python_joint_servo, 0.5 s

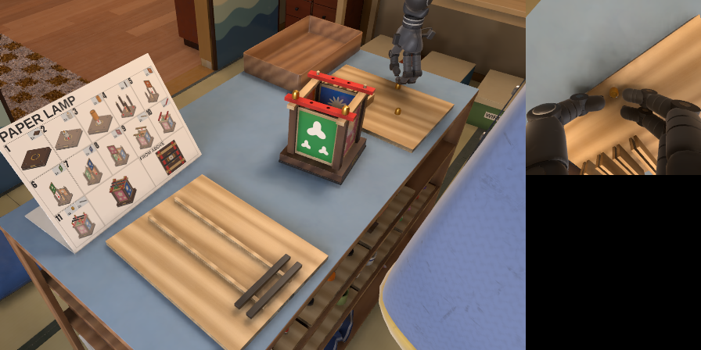R joints 83 52 -123 58 -55 16 -54, 807 -710 52, -1 1 -100, -91 41 1, 24, tips 0 -24 159, 15 22 160, -15 22 160. Torso joints 919. Base. Camera 29 404 797, 60 -43 -68, -58 -81 0
arm.servo_j([1.453, 0.901, -2.140, 1.004, -0.959, 0.275, -0.940])
arm.gripper.move(0.024)
arm.move_thumb(0.000, -0.024, 0.159)
arm.move_index(0.015, 0.022, 0.160)
arm.move_middle(-0.015, 0.022, 0.160)
torso.move(0.919)
base.move(0.000, 0.000, 0.000)

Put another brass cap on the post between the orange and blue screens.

arm.servo_j([1.422, 0.889, -2.134, 0.982, -0.931, 0.271, -0.938])
arm.move_index(0.015, 0.021, 0.160)
arm.move_middle(-0.015, 0.021, 0.160)
